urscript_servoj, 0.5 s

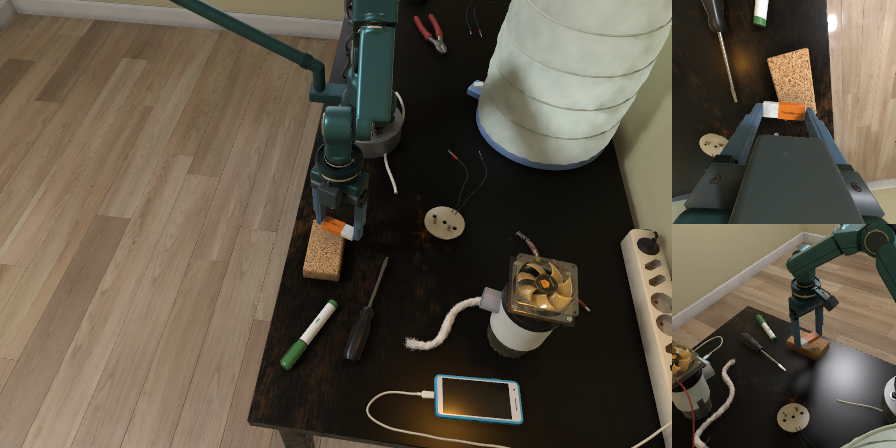R joints -4 28 97 0 55 23, 301 -17 820, 0 0 -100, -33 -95 0, 61. Camera 796 54 1519, -58 -9 -81, -15 99 -1
servoj([-0.0776, 0.4879, 1.6983, -0.0014, 0.9546, 0.4101])
rq_move(61)

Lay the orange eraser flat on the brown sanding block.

servoj([-0.0011, 0.5946, 1.5617, 0.0014, 0.9868, 0.0030])
rq_move(93)
